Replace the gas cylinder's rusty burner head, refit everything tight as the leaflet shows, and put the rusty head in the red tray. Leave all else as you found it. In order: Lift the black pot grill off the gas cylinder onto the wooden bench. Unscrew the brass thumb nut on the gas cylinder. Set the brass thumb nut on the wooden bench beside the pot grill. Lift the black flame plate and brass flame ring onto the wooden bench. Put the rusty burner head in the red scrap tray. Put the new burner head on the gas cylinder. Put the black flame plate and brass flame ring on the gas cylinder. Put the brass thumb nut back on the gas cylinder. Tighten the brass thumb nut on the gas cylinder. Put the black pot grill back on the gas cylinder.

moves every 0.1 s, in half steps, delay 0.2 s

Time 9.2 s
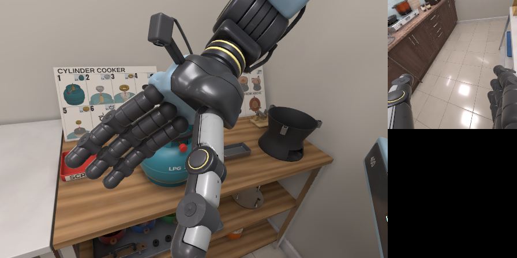C531 R489541288453554431433529569152t500408676i530590678m500590678r470590678e590411326

hold
R500500510502502499500t500503500i500497500m500497500r500497500
R499502523502506496500t500507500i500493500m500493500r500493500
R497502547505512494500t500510500i500490500m500490500r500490500
R493504569507520490500t500510499i500490499m500490499r500490499
R491504590509526489500t500509499i500490499m500490499r500490499
R489506601511528485500t500507500i500490500m500490500r500490500
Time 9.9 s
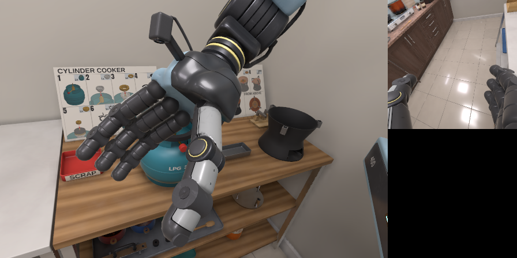C531 R489542297450559436440530575138t500418676i530579678m500579678r470579678e593410326

R488506610513528483500t500507500i500490500m500490500r500490500
R488506610513530483500t500507500i500489500m500489500r500489500
R489508611514530485500t500507500i500489500m500489500r500489500
R488506610514530485500t500508499i500489500m500489500r500489500
R486506611513532483500t500508499i500489500m500489500r500489500
